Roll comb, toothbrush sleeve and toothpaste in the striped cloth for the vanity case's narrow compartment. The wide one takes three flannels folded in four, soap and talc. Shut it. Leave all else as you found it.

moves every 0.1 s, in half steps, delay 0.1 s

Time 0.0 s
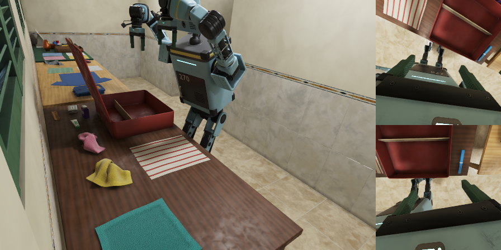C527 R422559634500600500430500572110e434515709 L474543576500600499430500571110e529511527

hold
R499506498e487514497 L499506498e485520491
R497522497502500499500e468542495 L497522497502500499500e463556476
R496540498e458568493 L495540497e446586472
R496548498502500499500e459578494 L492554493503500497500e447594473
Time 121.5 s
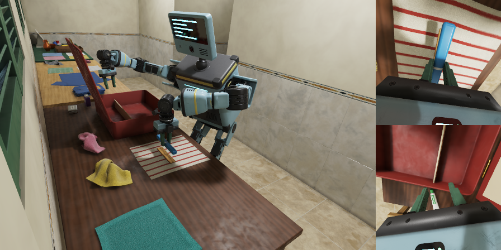C527 R374625625515598490445500416050e417597681 L483646483500600500584500553023e559580479

R445548575
R454560563
R463562550
R473554537
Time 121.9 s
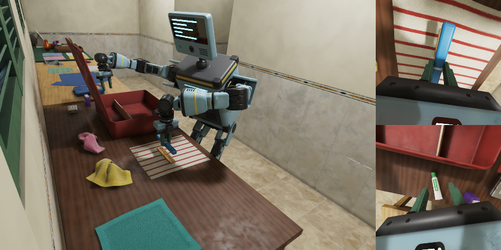C527 R363635641515598490446500416050e419599684 L483646483500600500584500553023e559580479

R481540528
R490522516
hold
hold
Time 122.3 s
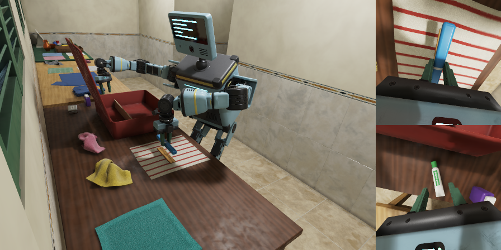C527 R358644648515598491446500416050e420599685 L483646483500600500584500553023e559580479

hold
hold
R503510497 L498508501
R506522498501502502500 L498516501
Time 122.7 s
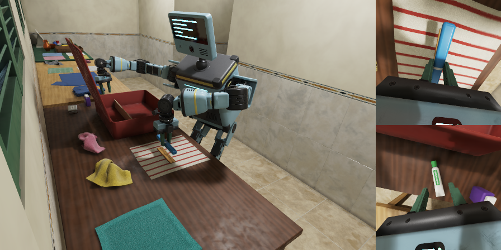C527 R358644648515598491446500416050e420599685 L483646483500600500584500553023e559580479

R506534498 L498524501
R507540497501502502500 L500528503
R509544498 L498532504
R509542498500502503500 L497532503501500502500
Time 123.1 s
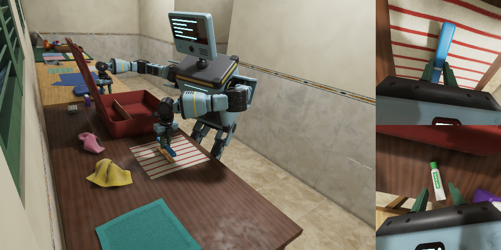C527 R360650647514599492445500417050e421600686 L483651483500600500584500554023e558583478

R509540498500502503500 L497530503
R507534497501502502500 L500526503
R506528498e503510500 L498520501
R504522499 L498516501
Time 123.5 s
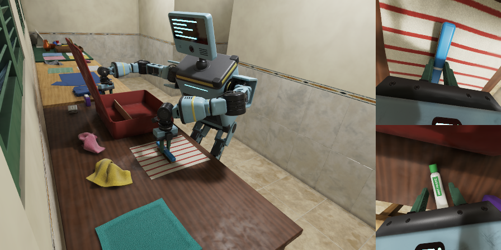C527 R361659646512599492444500417050e422600688 L482657484500600500584500554023e558586478

R503510500
hold
R500500500
hold
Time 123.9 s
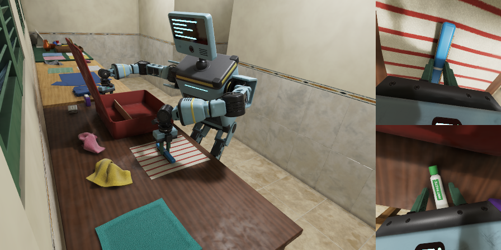C527 R362662646512599492444500417050e422602688 L482660484500600500584500553023e557587478

R500500500501502502497 L500500500500500500517
R500500500501502502496
R500500500500500500497
hold
R500500500500500500497
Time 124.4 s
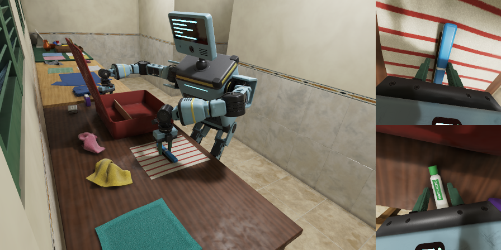C527 R362662646511599492443500418044e423602688 L482660484500600500584500553040e557587478

hold
R500500500500500500497
hold
R500500500500500500497
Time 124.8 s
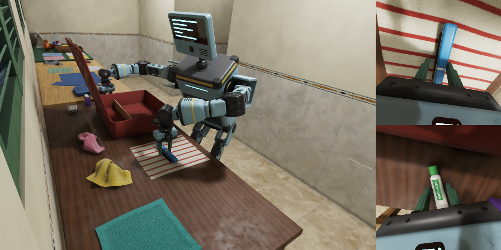C527 R362662646511599492443500418038e423602688 L482660484500600500584500553040e557587478

hold
R500500500500500500497
hold
R500500500500500500497
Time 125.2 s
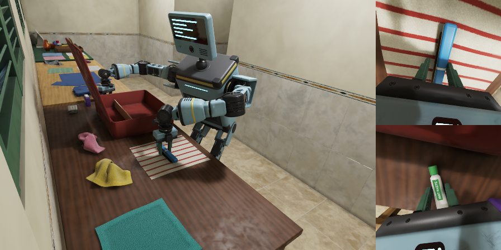C527 R362662646511599492443500418032e423602688 L482660484500600500584500553040e557587478

hold
R500500500500500500497
hold
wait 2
R497474503 L502486499
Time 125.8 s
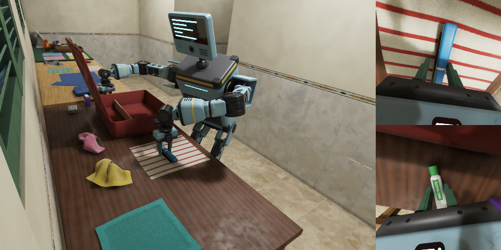C527 R362662646512599492443500418028e423602688 L482660484500600500584500553040e557587478

R497446505 L502468499
R497424505e503498500 L503452497e505470503
R500410503 L503446495
R506406495 L505442493
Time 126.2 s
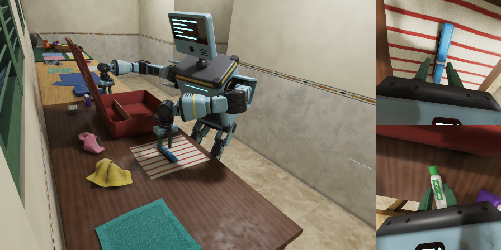C527 R362649647511599492443500418028e423601689 L482652484499600500584500554040e558584478

R516408485 L510444490
R530414470500498500500 L515446483501496502500
R544426459 L521452475504494502500
R556452445500498500500 L527458470504492502500
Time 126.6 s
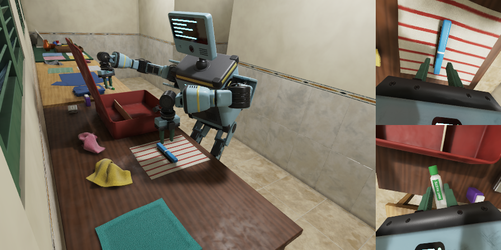C527 R366630643511599492444500417028e421599687 L485640481499600501583500555040e562578478

R564478433 L529464466504490502500
R564494427500498497500 L532470464504488502500
R563496426 L534474462504488505500
R565496424 L532478464504490505500
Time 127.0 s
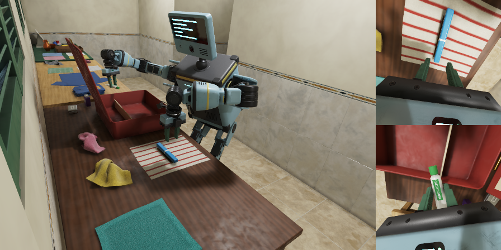C527 R379625628511599493445500417028e421598686 L491632473497600504579500561040e569576477

R565498424 L530484468504490502500
R564498423 L523488474503492500500
R561498422499498498500 L516492479501494502500
R561498422 L510496490
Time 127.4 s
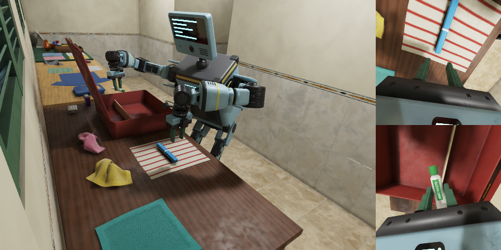C527 R393624611511599493445500417028e417596682 L497629467495600506575500566040e576576476

R562498421 L505500496
R561500422 L500500500500500500500
R561500422e474474446 Le501500502
R558498422e476468442
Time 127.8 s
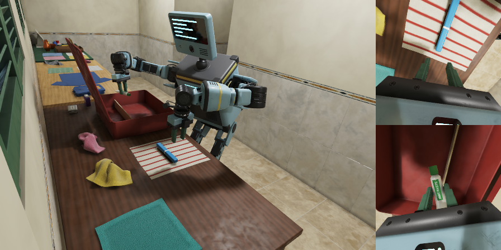C527 R406624594512599493445501416028e411593672 L498629466494600506574500567040e578576476

R558496422
R559500421
R558500422
R553500429
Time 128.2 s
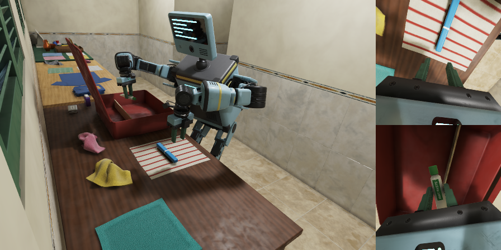C527 R418623576511599493445500416028e406586657 L498629466494600506574500567040e577576476

R548500435499498498500
R538500449e496482447
R528500462e498484463
R515500480
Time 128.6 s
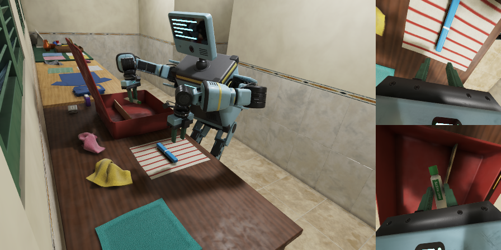C527 R428624563512599493446501416028e403582642 L498629466494600506574500567040e577576476

hold
hold
hold
hold
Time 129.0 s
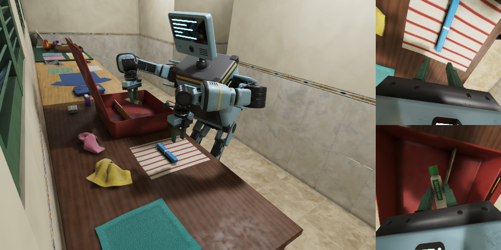C527 R429624562512599493446500416028e403581639 L498629466494600506574500567040e577576476

hold
B500501499
B500504497
B500508494
B501512491
B501517488
